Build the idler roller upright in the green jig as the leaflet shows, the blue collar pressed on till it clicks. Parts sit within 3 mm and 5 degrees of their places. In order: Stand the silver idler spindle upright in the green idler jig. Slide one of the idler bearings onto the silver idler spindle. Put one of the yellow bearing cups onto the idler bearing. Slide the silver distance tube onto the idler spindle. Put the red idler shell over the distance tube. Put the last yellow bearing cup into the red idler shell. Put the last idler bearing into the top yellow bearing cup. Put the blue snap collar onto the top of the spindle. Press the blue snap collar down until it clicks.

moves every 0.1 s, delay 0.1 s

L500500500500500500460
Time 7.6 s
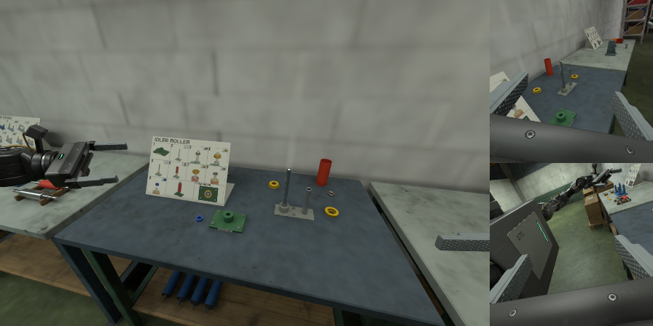C528 R566553278401507509510514599110e649600229 L420555356596507527523531408110e346567270 E509528

L510500504499498500460
L525500510497496501460
L542501517495494503460
L553501522494492504460
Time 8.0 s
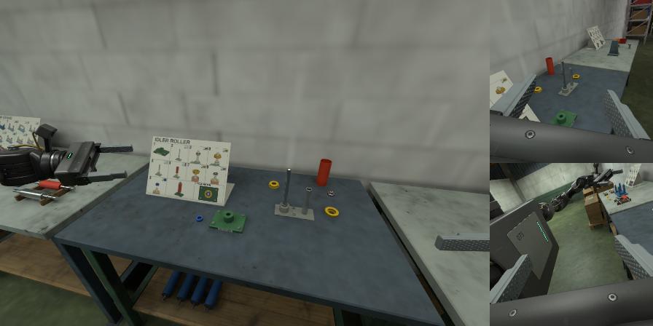C528 R566553278401507509510514599110e650600229 L426555358595508529526529408082e347569273 E509528

L558501524493491504472
L559501523493490503500
L558501523493490503500
L558502523493490503500
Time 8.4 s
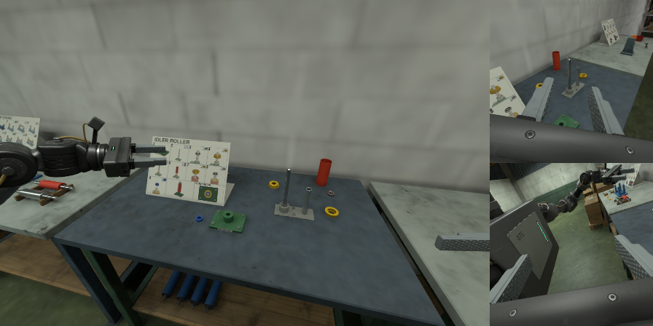C528 R566553278401507509510514599110e649600229 L448555367591516539535522409047e356576289 E509528

L559501524493490504500
L559502524493490504500
L559502523493490504500
L558502523492490503500
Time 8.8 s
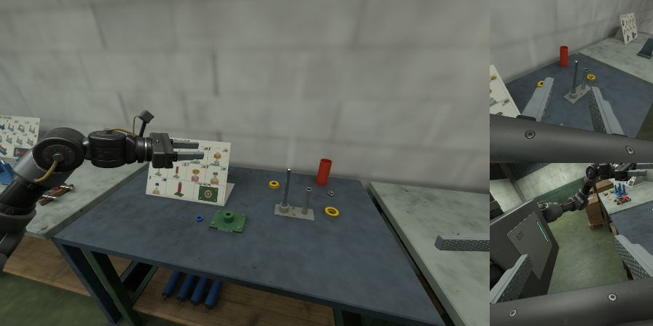C528 R566553278401507509510514599110e649600229 L470556376585524548545516412047e371577309 E509528

L558503523492490503500
L558506523492490503500
L557512523493490504500
L556517523493489504500
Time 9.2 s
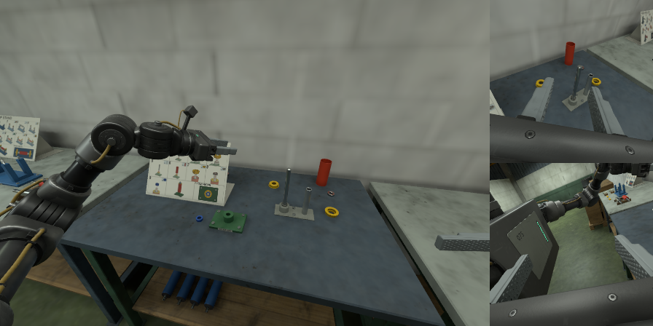C528 R566553278401507509510514599110e649600229 L492557384577532555555510417047e391572324 E509528

L554524522492489504500
L552530520492489504500
L548536519492490503500
L546541518493490503500
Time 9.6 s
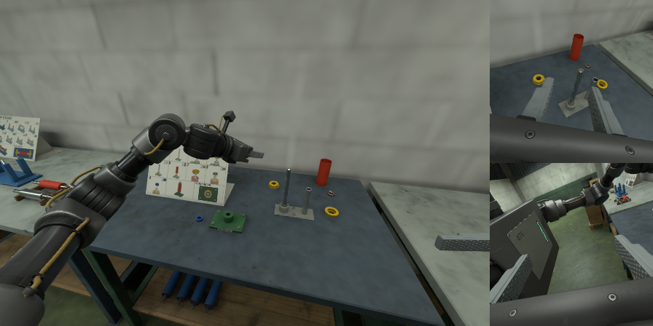C528 R566553278401507509510514599110e649600229 L512566392567542561565506424047e413569333 E509528

L544544518493490503500
L543545518493490503500
L541546517493490503500
L539547516493491503500
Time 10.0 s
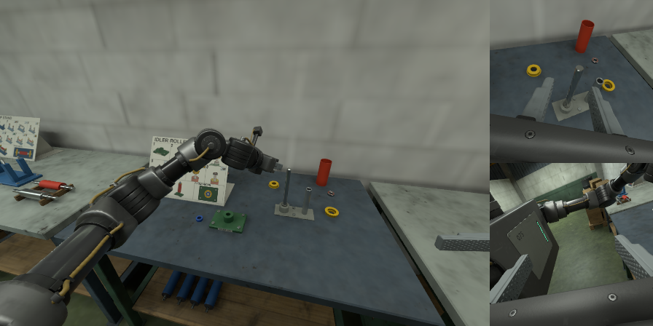C528 R566553278401507509510514599110e649600229 L529582399558550564573502432047e432571335 E509528

L531543514495493502500
L520537512497495501500
L509526509
hold
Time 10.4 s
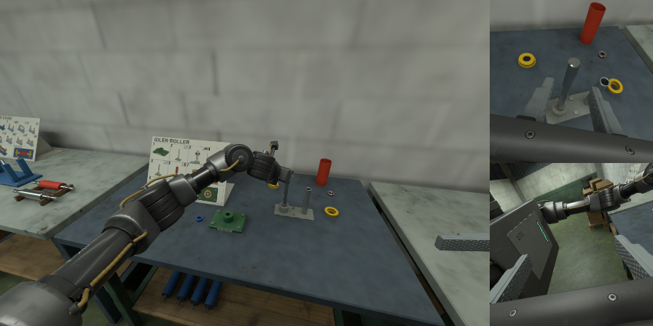C528 R566553278401507509510514599110e649600229 L540597404551556565579500438047e447575334 E509528

hold
L499501500
hold
hold
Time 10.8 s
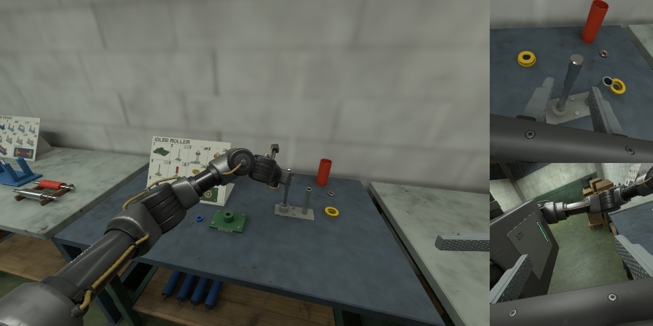C528 R566553278401507509510514599110e649600229 L541599404551556566579500439047e448576334 E509528

L500502501
L504510507
L510519514
L513524517
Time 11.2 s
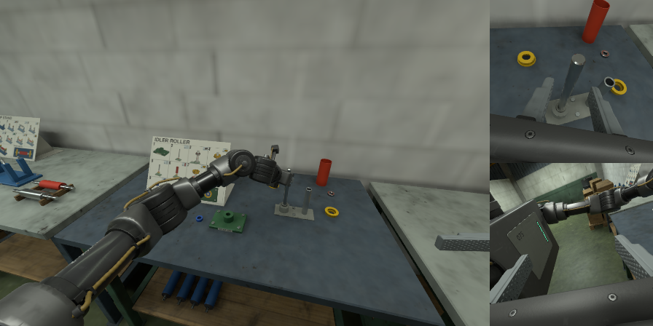C528 R566553278401507509510514599110e650600229 L542601406551556566579500439047e449576334 E509528

L512523516
L510519513500500500500
L507514510
L504507506
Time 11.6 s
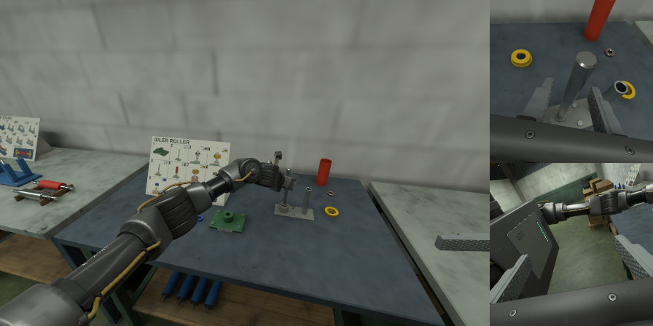C528 R566553278401507509510514599110e649600229 L546610412551556565579500439047e456578332 E509528

hold
hold
L500500499500500500460
L500500500500500500460
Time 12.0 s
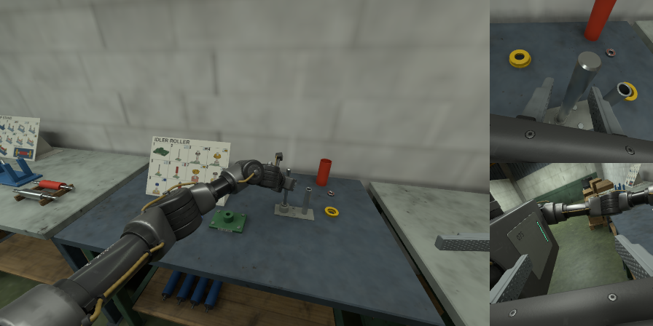C528 R566553278401507509510514599110e649600229 L547611413551556565579500439047e459578332 E509528

L500500500500500500460
L500500500500500500471
hold
hold
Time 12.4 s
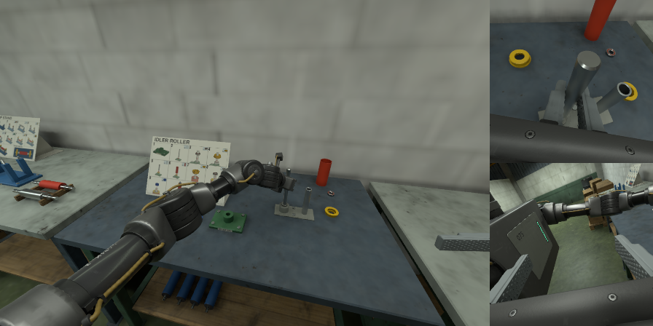C528 R566553278401507509510514599110e649600229 L547611413551556565579500439017e459578332 E509528

L500497500
L500485500
L499470500
L498456499
L492453496
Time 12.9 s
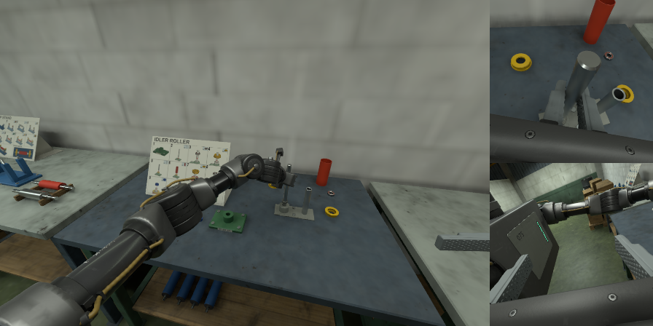C528 R566553278401507509510514599110e649600229 L546605413551556565579500439017e459575332 E509528

L474463491500499500500
L454478487e453508507
L440493485500498500500e438518506
L436498485e437518502
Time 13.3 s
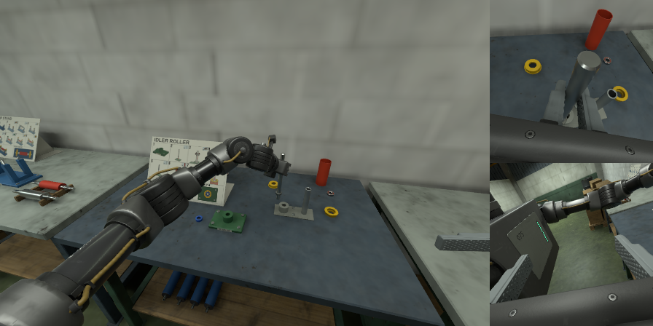C528 R566553278401507509510514599110e649600229 L535593410550557566580500440017e450570335 E509528

L436501484500498500500
L438501482500498500500
L439503482
L438504483500498500500
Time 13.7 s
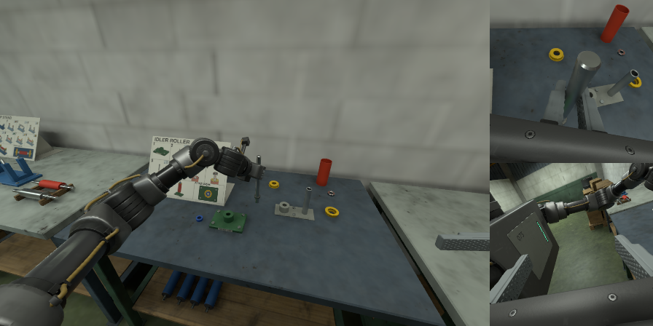C528 R566553278401507509510514599110e649600229 L512593403548556567581500442017e428576334 E509528

L438505484
L442506484500498500500
L456512487
L473516491
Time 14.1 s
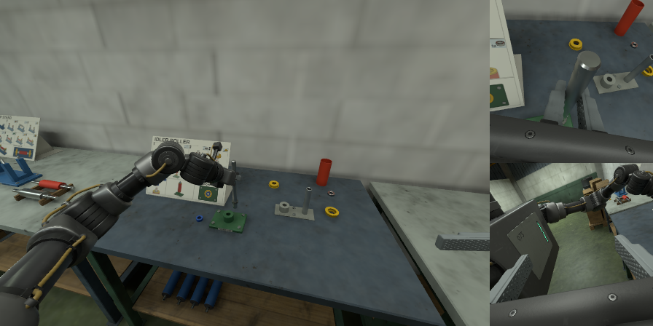C528 R566553278401507509510514599110e650600229 L490595398547556568582500443017e407580329 E509528

L489514496
hold
hold
hold
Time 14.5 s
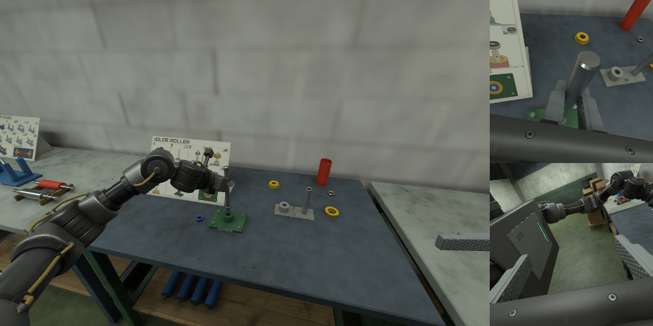C528 R566553278401507509510514599110e649600229 L485600396547556568583500444017e400583326 E509528

hold
hold
L499503499
L499508499
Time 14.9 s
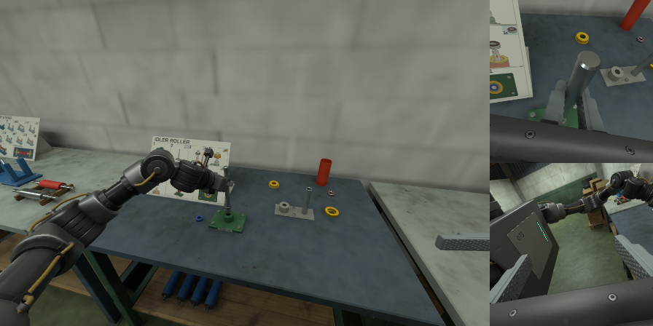C528 R566553278401507509510514599110e649600229 L485600396547556568583500444017e400583326 E509528

L499514499
L499516500
L499517499
L500514499
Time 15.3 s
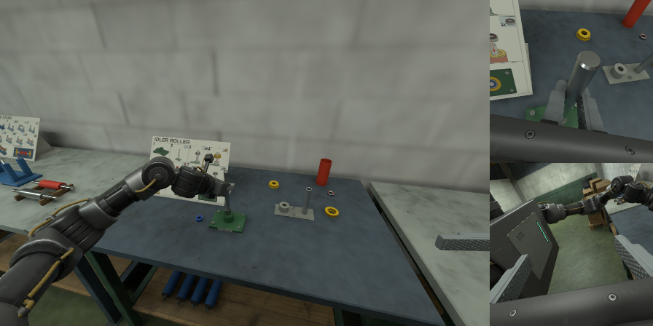C528 R566553278401507509510514599110e649600229 L485605396547556568583500444017e399586325 E509528

L500509499
hold
hold
hold
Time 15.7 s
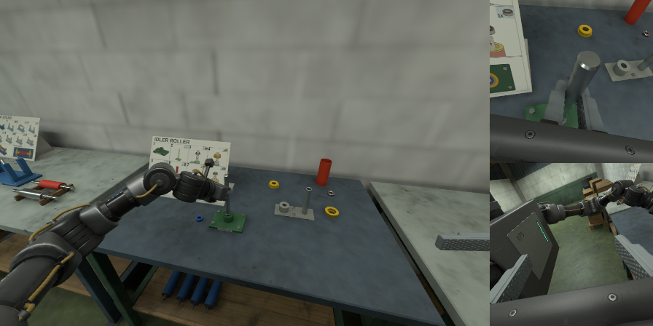C528 R566553278401507509510514599110e649600229 L485608396547556568583500444017e399589323 E509528

hold
hold
L500498499
hold
hold
L500499499500500500525
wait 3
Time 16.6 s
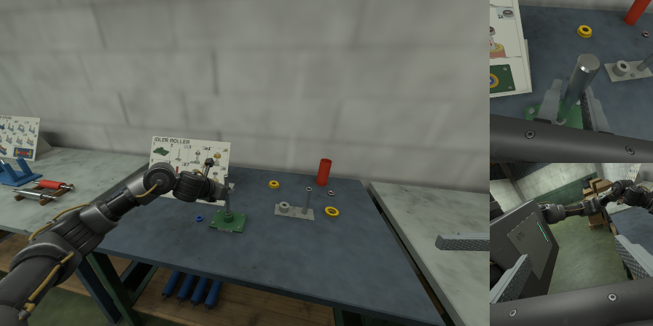C528 R566553278401507509510514599110e649600229 L485608396547556568583500444033e399589324 E509528

hold
hold
L496496494
L490487484
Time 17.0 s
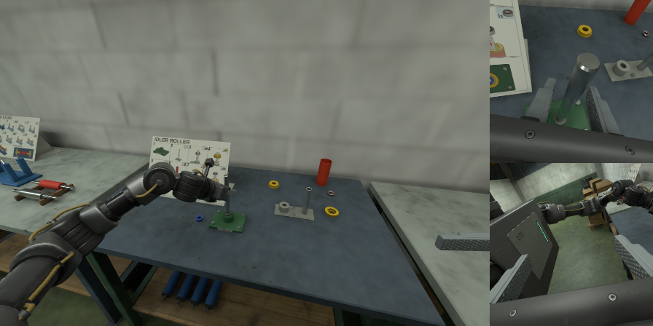C528 R566553278401507509510514599110e649600229 L485608396547556568583500444042e399589324 E509528

L483475475
L479467470
L476466466
L474473462500500500500e472474490
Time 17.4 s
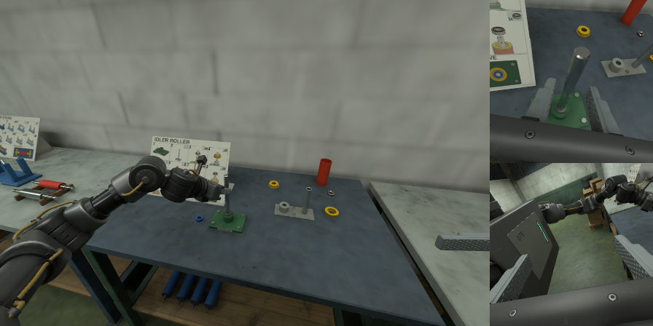C528 R566553278401507509510514599110e649600229 L480600388547556569583500444042e393584322 E509528

L475486464e469477486
L480500471e473487485
L487508481
L494507491
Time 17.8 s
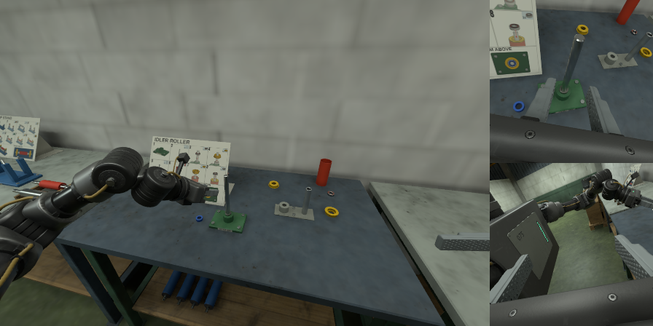C528 R566553278401507509510514599110e649600229 L471594376547555569583500444042e382576318 E509528

hold
L500500500
hold
hold
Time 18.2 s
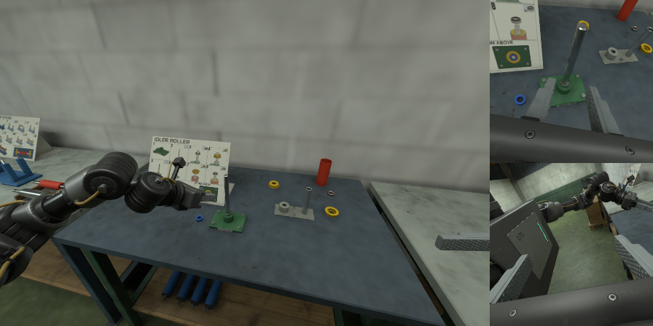C528 R566553278401507509510514599110e649600229 L469596373547556569583500444042e380577316 E509528

hold
hold
hold
L499500500
L499500500
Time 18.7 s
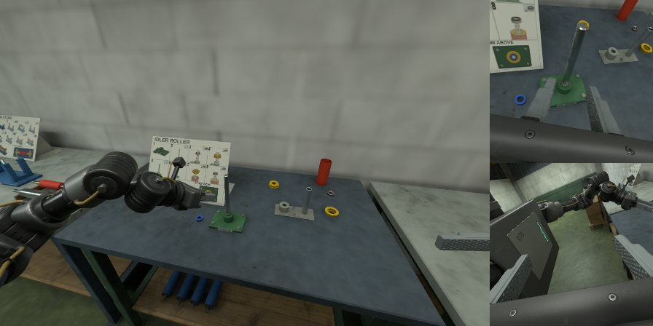C528 R566553278401507509510514599110e649600229 L469596373547556568583500444042e380577316 E509528

hold
hold
hold
B503500506
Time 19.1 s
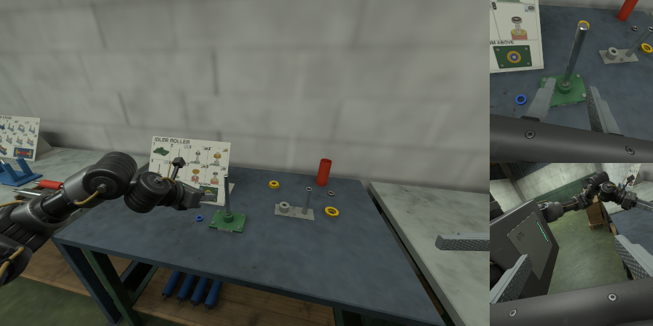C528 R566553278401507509510514599110e649600229 L469596373547556569583500444042e380577316 E509528

B508500517
B514500530
L498502503 B520501542
R498500503 L498502502 B525501553
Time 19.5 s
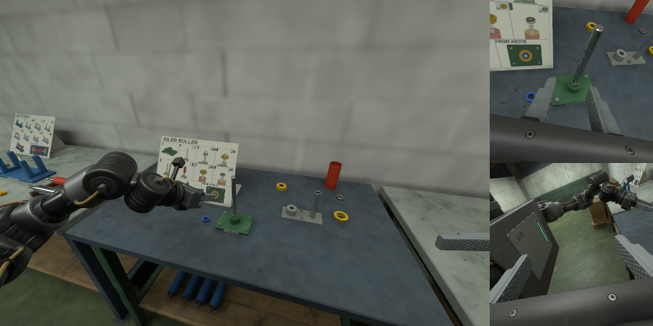C528 R566553278401507509510514599110e649600227 L469595373547556569583500444042e381577317 E509528

B529502562
L499500500 B533502569
R499500501 L498500500 B535502575
B538503579
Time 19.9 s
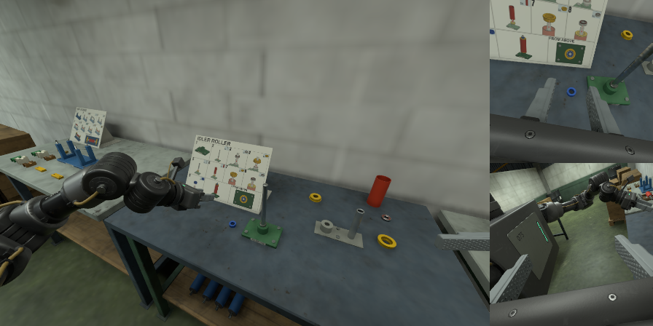C528 R566553278401507509510514599110e649600224 L469596373547556569583500444042e382577317 E509528

B538503581
B539503581
B537503576
B535503575
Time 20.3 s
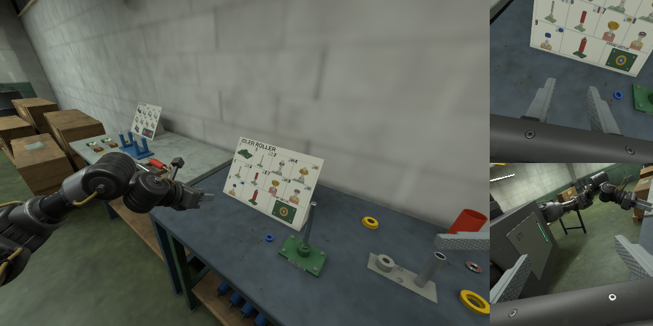C528 R566553278401507509509514599110e649600223 L468596373547556568583500444042e382577317 E509528

B532502567
B528502559
B524501549
L501499499 B519501540
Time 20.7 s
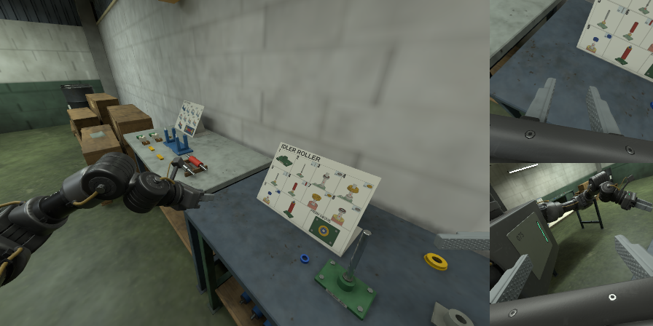C528 R566553278401507509509514599110e650600225 L468596373547556568583500444042e381577316 E509528

R501499497 B514501528
B507501516
L502499499
hold
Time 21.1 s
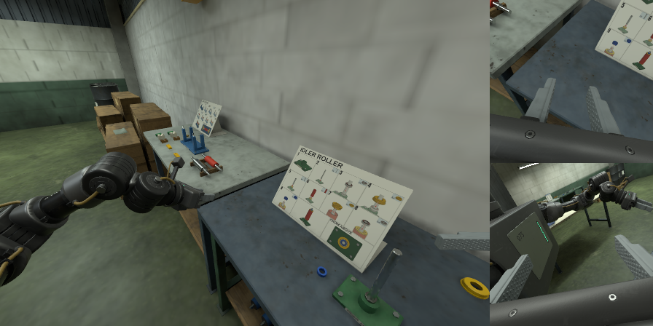C528 R566553278401507509509514599110e650600228 L469596373547556568583500444042e380577315 E509528

hold
R500500500
hold
hold
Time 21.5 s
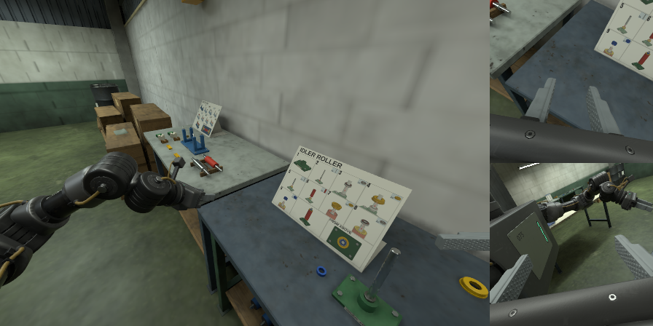C528 R566553278401507509510514599110e649600229 L469596373547556568583500444042e380577316 E509528

R500500499
hold
hold
hold
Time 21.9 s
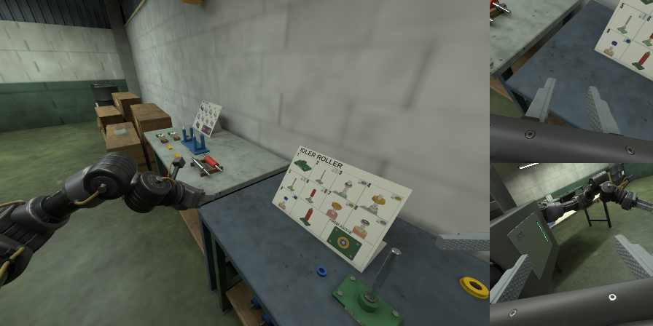C528 R566553278401507509510514599110e649600229 L469596373547556569583500444042e380577316 E509528

E498501
E483506
E454515
E419526
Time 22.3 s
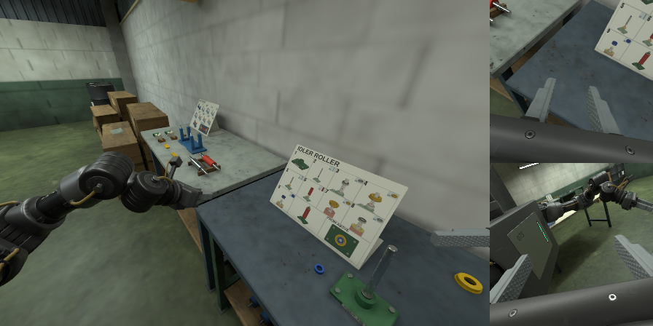C529 R565553280400507506507514599110e649599234 L465595372545556570584500446042e377576312 E508529

E388536
E370542
E368543
E384538
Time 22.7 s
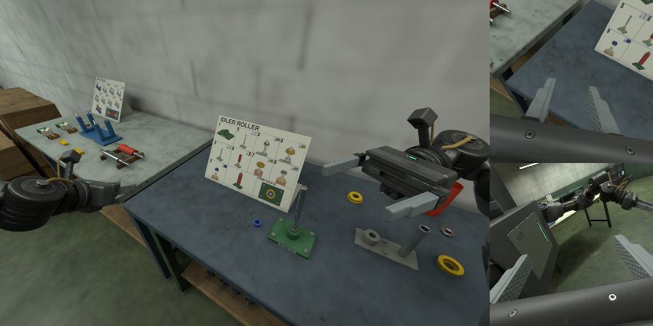C537 R535549304408507462463514592110e631596299 L404592344510556582599500488042e352573252 E482537

E414528
hold
hold
hold
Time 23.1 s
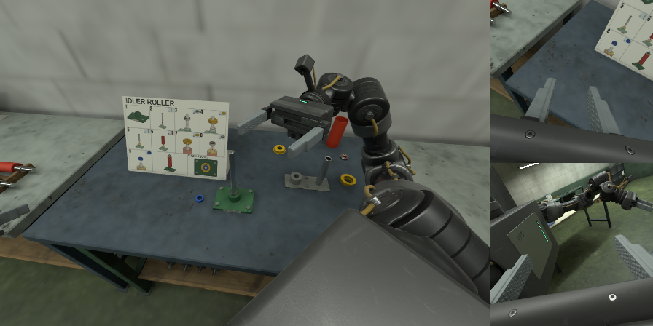C544 R505547313427507432433514573110e597593342 L369589305480556581597500524042e352570200 E462543

hold
hold
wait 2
R498500518501503499460
R496501537501507497460
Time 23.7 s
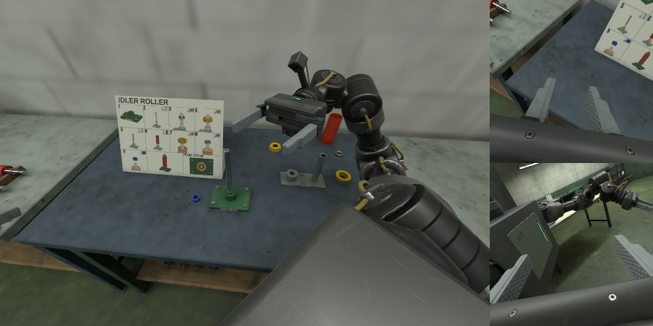C544 R504546313428507431432514572110e595593343 L368589303479556580597500525042e352570198 E461544

R495501555501511495460
R494501561501512494500
R493501566502513494470
R493501567503514494500
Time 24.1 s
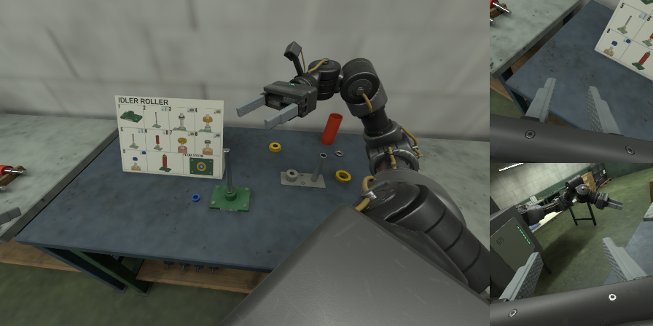C544 R502547333420512441443517580073e600584345 L368589303479556580597500525042e352570198 E461544

R493502567503514494500
R493502568502514494500
R493501569502514494500
R494501568502514494500
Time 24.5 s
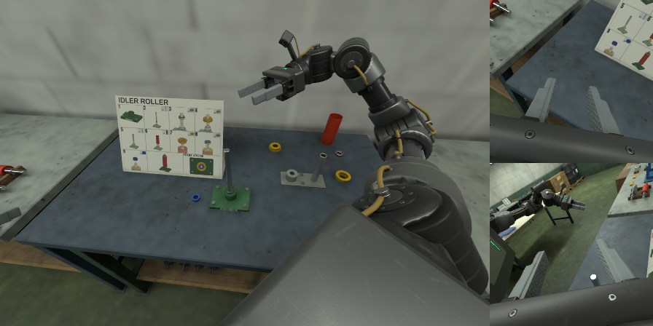C544 R500547359413520456459518589065e602569348 L368589303479556580597500525042e352570198 E461544

R494501567502514494500
R493502567502514494500e476474517
R493501567502514494500e477468514
R494501568503514494500e478463513
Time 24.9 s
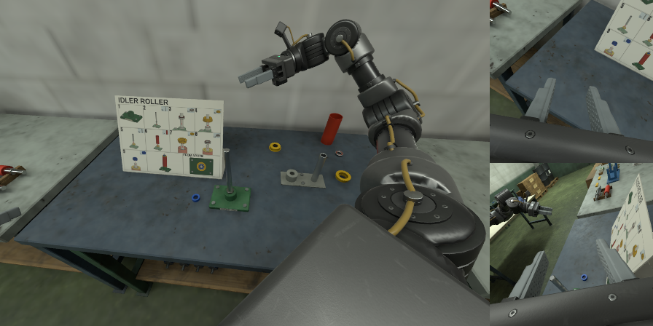C544 R498548384408527472476519595065e593560355 L368589303479556580597500525042e352570198 E461544

R493503568503514494500e473463512
R492507567503515493500e470465511
R489516565503516493500e470475510
R487526560503517493500e472488508
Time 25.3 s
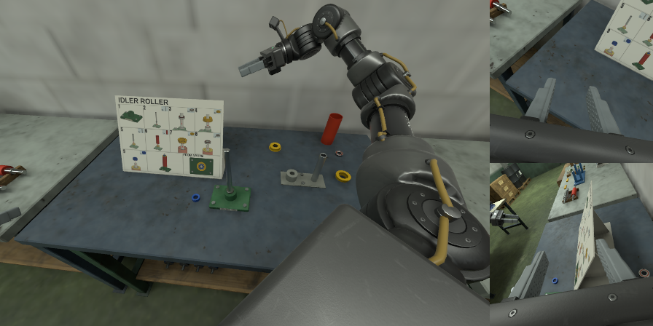C544 R495550409407535489495517598065e583546360 L368589303479556580597500525042e352570198 E461544

R483539551503517493500e479508508
R480548540503517492500
R479556528502516493500
R479559519502515494500
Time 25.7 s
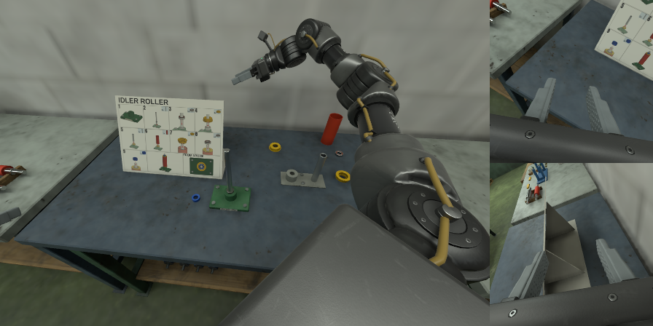C544 R489565427411544509517513598065e575546363 L368589303479556580597500525042e352570198 E461544

R479561514502514495500
R478561512503514495500
R478561512502514495500
R478561512502514494500
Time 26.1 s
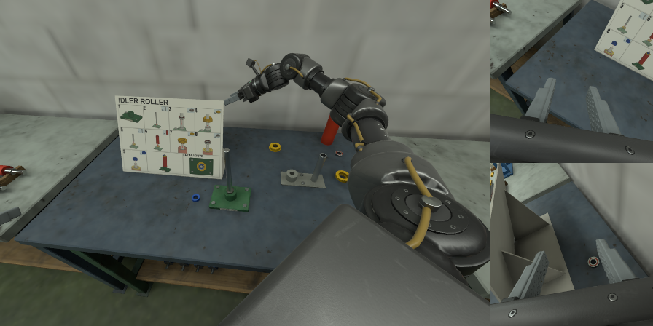C544 R482588433417550526535508593065e574558363 L368589303479556580597500525042e352570198 E461544

R478561511502513494500
R478561511502513494500
R479560511502512495500
R480557511502511496500
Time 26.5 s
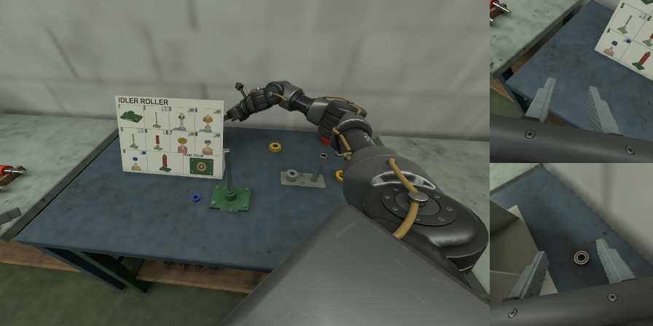C544 R474611438427555540551503586065e568569364 L368589303479556580597500525042e352570198 E461544

R483548509502508497500
R487537506
R492520503
R496508500500501500500
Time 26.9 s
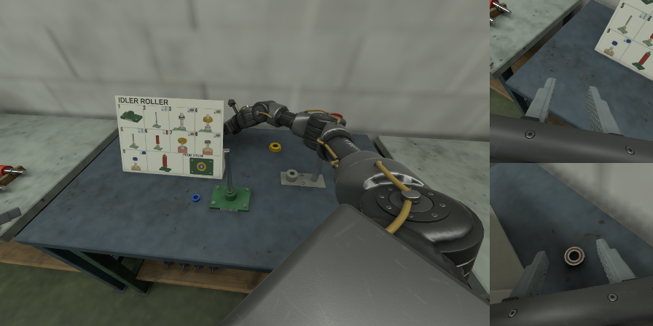C544 R469628442433557548558500582065e558578363 L368589303479556580597500525042e353570198 E461544

hold
R500500499
hold
R498504502
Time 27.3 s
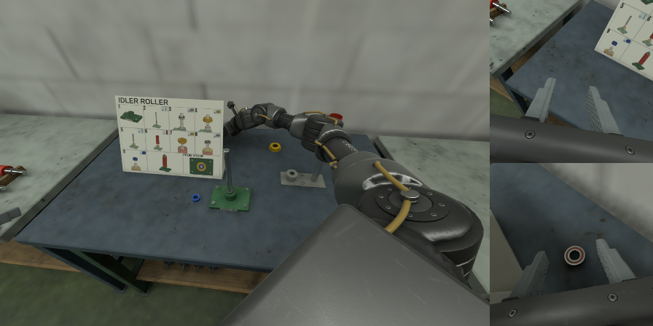C544 R468629442434557548559500581065e557579363 L368589303479556580597500525042e352570198 E461544

R493511504
R491517505
R491519505
R493517505500500501500
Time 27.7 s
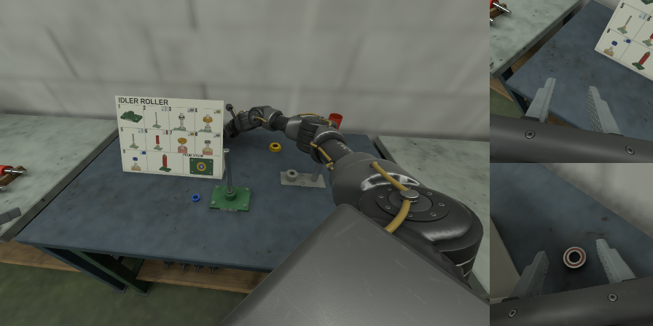C544 R466633443433557548558500581065e553580363 L368589303479556580597500525042e352570198 E461544

R496514503
R498510501
R500505501
hold
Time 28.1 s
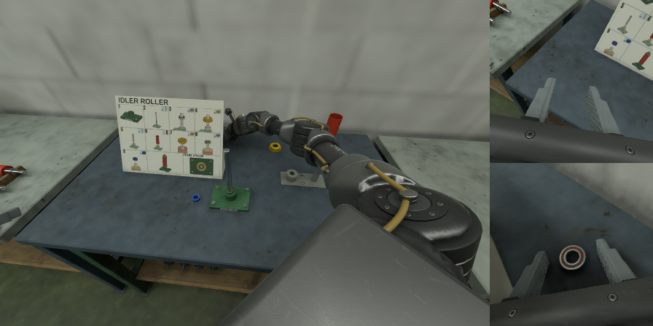C544 R464638444433557548558500581065e548583362 L368589303479556580597500525042e352570198 E461544

hold
R500499500500500500460
R500500500500500500460
R500500500500500500460
hold
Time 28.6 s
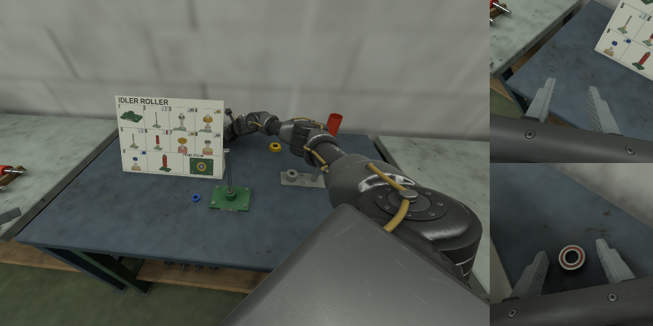C544 R464638445433557548558500581057e548583362 L368589303479556580597500525042e352570198 E461544

R500500499500500500460
R500500499500500500465
hold
hold
R500491500
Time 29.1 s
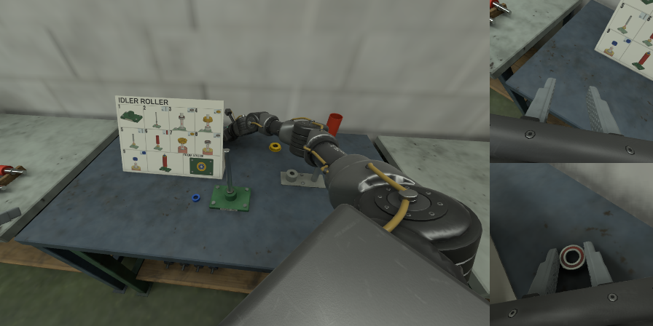C544 R464638444433557548558500581034e548583362 L368589303479556580597500525042e352570198 E461544

R501477500
R510463502500502500500
R527459503500506500500
R542460503500510500500
